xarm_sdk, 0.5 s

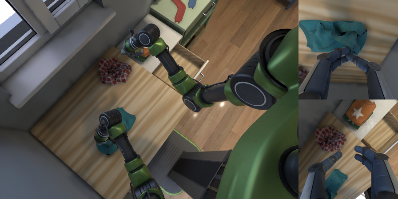R 571 -262 1052, 19 -17 -97, -68 -73 0, 30, tips 0 -24 146, 12 23 147, -12 23 147. L 425 161 912, 8 6 -100, -6 100 5, 0, tips 0 3 141, 12 -4 144, -12 -4 144. Base. Camera 210 106 1918, 15 -24 -96, -79 -61 3
right.set_servo_cartesian([570.9, -262.1, 1052.5, -179.9, -14.7, -42.8])
right.set_gripper_position(202)
right.move_thumb(0.0, -23.9, 145.6)
right.move_index(11.5, 23.4, 147.0)
right.move_middle(-11.5, 23.0, 146.9)
left.set_servo_cartesian([424.7, 161.4, 911.5, 176.9, 4.7, -177.1])
left.set_gripper_position(0)
left.move_thumb(0.0, 3.5, 140.8)
left.move_index(11.5, -4.1, 143.9)
left.move_middle(-11.5, -4.4, 144.1)
base.move(0.0, 0.0, 0.0)

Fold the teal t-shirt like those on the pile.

right.set_servo_cartesian([571.1, -262.1, 1052.3, -180.0, -14.7, -42.8])
right.set_gripper_position(201)
right.move_thumb(0.0, -23.8, 145.6)
right.move_index(11.5, 24.0, 146.2)
right.move_middle(-11.5, 22.7, 146.9)
left.set_servo_cartesian([419.7, 220.6, 898.0, 179.2, 2.6, -176.4])
left.move_thumb(0.0, -11.2, 132.6)
left.move_index(11.5, 8.9, 137.5)
left.move_middle(-11.5, 9.5, 137.0)
base.move(-0.1, 0.0, 0.0)
